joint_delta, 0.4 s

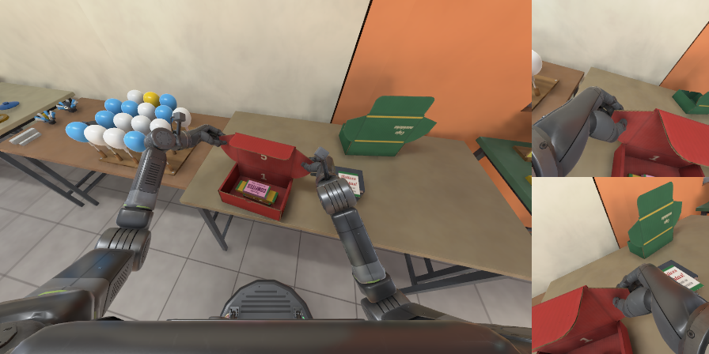R joints 10 13 -21 126 -14 -73 96, 497 -139 182, 64 51 -57, 63 -78 0, 0, tips 15 40 123, 22 52 125, 4 55 125, -13 59 120, -28 51 109. L joints 37 22 -11 79 64 -61 26, 614 160 182, 6 -82 -57, -100 -7 0, 0, tips 16 -42 121, 21 -56 123, 4 -58 124, -12 -61 122, -27 -61 109. Torso joints 324. Base. Head 0 50. Camera 78 0 631, 63 0 -78, 0 -100 0

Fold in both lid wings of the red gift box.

R494495479507476491514500t503517492i499492497m501492496r500499500l500500500 L444509512587433522591500t501488496i500504499m500506499r500505498l500502500 T501 B500500500 E500499
